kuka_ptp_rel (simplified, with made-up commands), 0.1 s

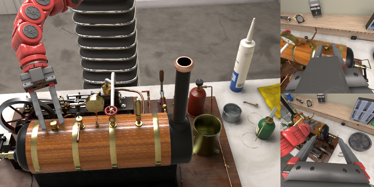R joints 64 25 -32 14 21 -33 156, 750 -207 1314, 60 51 -62, 54 -83 -16, 80. L joints -13 26 -9 4 -56 -21 66, 880 27 1167, 78 37 -50, 42 -91 -1, 32. Torso joints 841. Camera 1370 286 1782, -69 -5 -72, -5 100 -3

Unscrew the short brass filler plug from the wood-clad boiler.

R: PTP_REL {A1 0.00, A2 0.04, A3 0.10, A4 -0.02, A5 0.22, A6 0.01, A7 -0.04}
L: PTP_REL {A1 4.58, A2 -1.11, A3 -2.62, A4 1.26, A5 0.25, A6 0.48, A7 -5.55}
